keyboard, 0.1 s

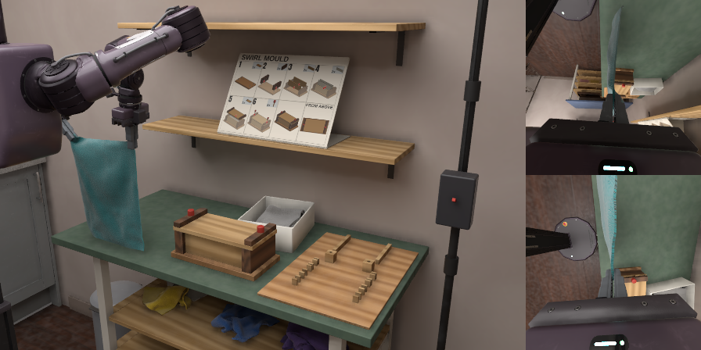R -395 366 1468, -6 99 11, 48 -7 87, 3. L -622 369 1592, 63 72 -30, 47 -5 88, 3. Base. Camera 1588, 0 30 95, 100 0 0

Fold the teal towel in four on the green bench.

R> d3 f9 w5 x3 L> d2 f9 w5 k1 q1 x3
